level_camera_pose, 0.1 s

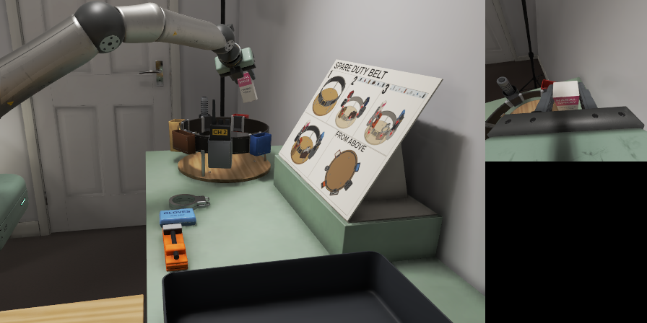R 10 155 1312, 31 54 78, 94 -30 -16, 42. Camera 434, 1 32 95, 100 -2 0
R502539578531554578594470484042

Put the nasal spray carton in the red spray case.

R502539584528553580596483477033
